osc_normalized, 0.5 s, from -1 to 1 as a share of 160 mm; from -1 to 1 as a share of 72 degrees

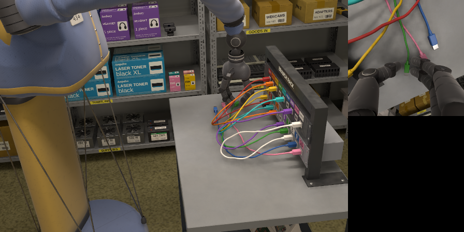R 700 138 29, 0 4 -100, -95 30 1, 22, tips 0 -23 176, 15 22 178, -15 22 178. Base. Camera 880 -1337 802, -25 83 -49, 97 25 -7

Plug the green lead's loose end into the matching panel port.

[-0.003, 0.002, -0.047, -0.001, -0.003, -0.008, 0.71, 0.000, 0.000, 0.000, 0.000, 0.000, 0.000, 0.000, 0.000, 0.000, 0.000, 0.000, 0.000]
